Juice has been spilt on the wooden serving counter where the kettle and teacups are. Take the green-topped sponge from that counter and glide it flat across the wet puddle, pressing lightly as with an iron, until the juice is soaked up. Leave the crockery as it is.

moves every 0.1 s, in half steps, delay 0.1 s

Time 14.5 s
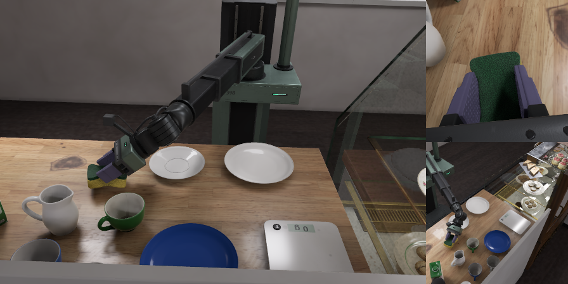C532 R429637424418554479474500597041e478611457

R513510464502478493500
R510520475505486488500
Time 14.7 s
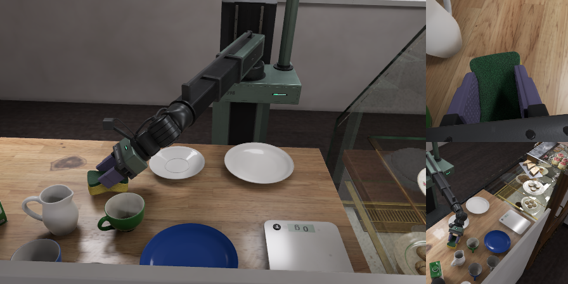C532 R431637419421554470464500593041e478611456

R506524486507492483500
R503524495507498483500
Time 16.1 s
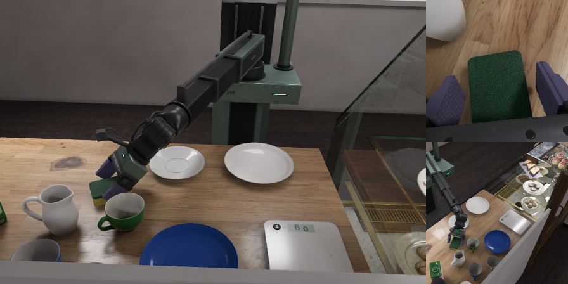C532 R432643415431565468458500591086e476611454

R500496500
R500488500e500488500
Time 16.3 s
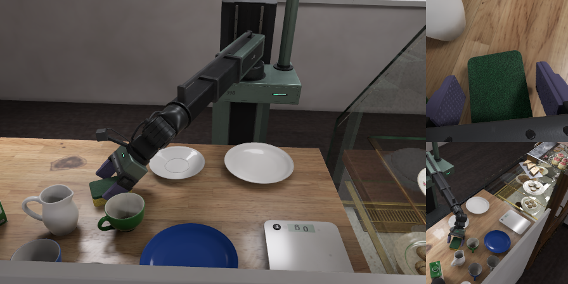C532 R432643415431565468458500591086e476611454

R500474500e500476500
R500460500e500464500
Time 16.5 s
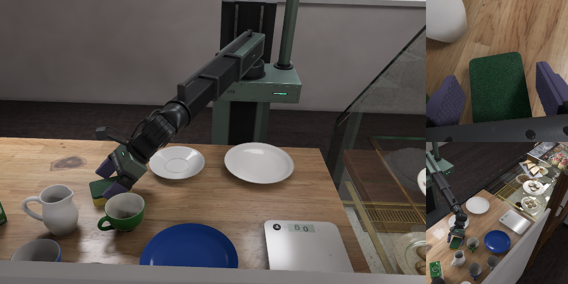C532 R432642415431565468458500591086e476610454

R500450500e501456501
R500442500e504456502
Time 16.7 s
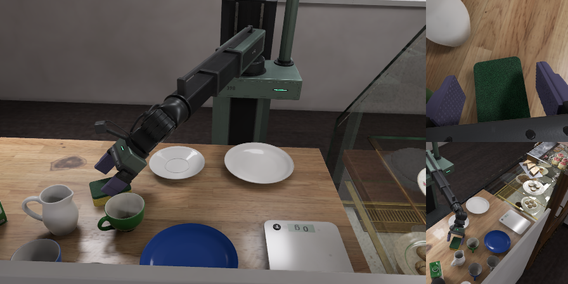C532 R432636415431565468458500591086e476606454

R500444500e504456502
R500446500e501456501
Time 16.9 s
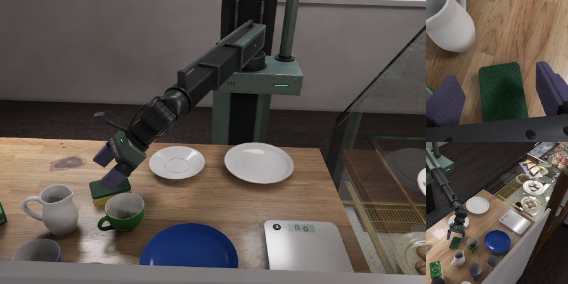C532 R432630415430564467458500591086e476601454

R500450500e500456500
R500450500e500458500
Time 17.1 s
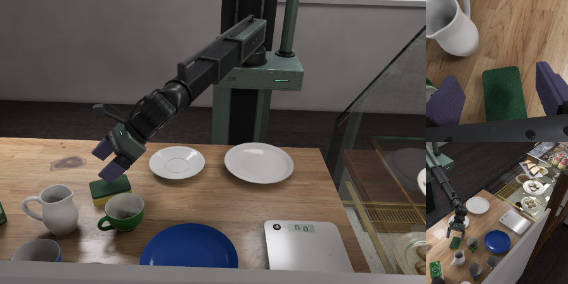C532 R432625415430563467458500591086e476596454

R500450500e500458500
R500448500e500458500
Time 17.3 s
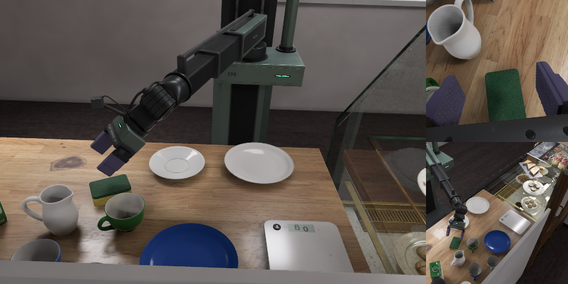C532 R432620415430564467458500591086e476591454

R500448500e500456500
R500450500e500456500
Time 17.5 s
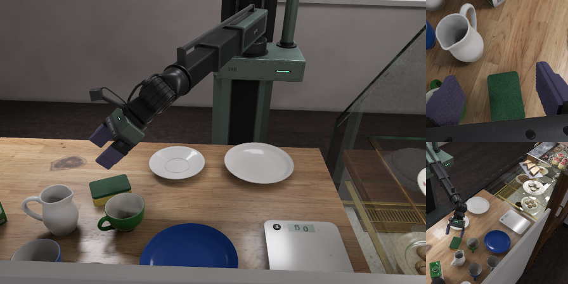C532 R432615415430563467458500591086e476586454

R500458500e499456499
R500470500e496464498
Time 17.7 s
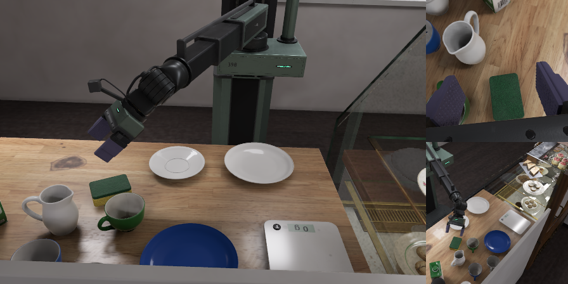C532 R432612415430564467458500591086e476581454

R499486499
hold
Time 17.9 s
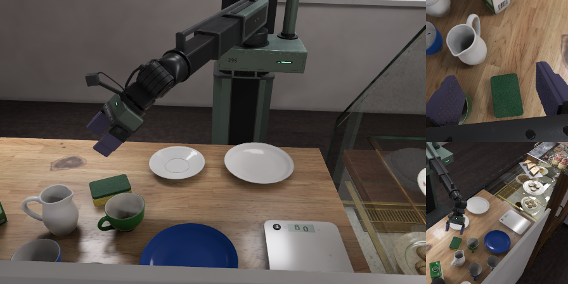C532 R432608415431565468458500591086e476576454

hold
hold
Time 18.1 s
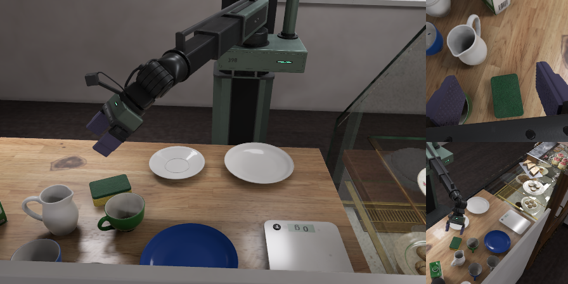C532 R432608415431565468458500591086e476576453

hold
hold
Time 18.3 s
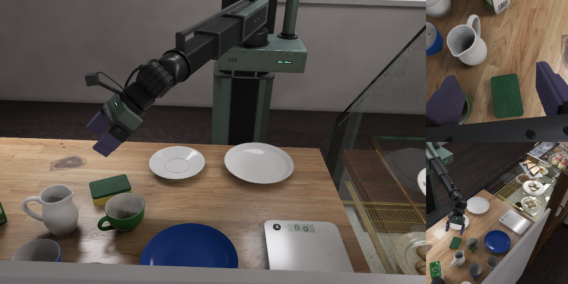C532 R432608415431565468458500591086e476576453

hold
hold
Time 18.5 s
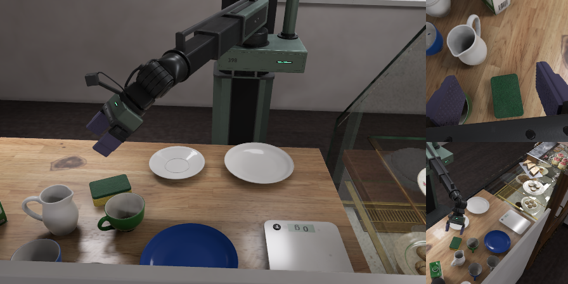C532 R432608415431565468458500591086e476576454

hold
hold
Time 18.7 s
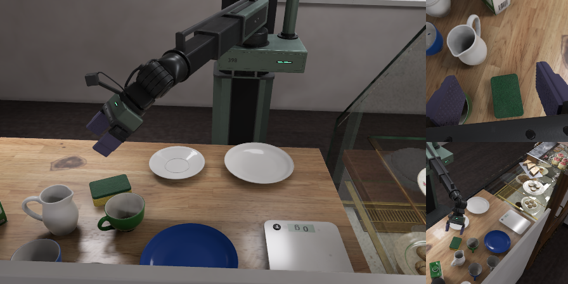C532 R432608415431565468458500591086e476576454

hold
hold
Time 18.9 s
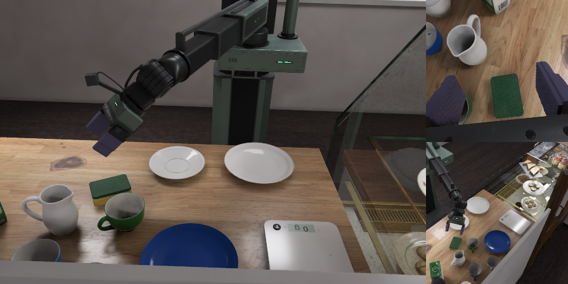C532 R432608415431565468458500591086e476576454

hold
hold
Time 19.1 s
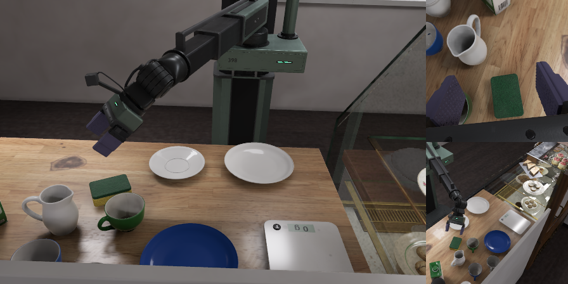C532 R432608415431565468458500591086e476576454

hold
hold
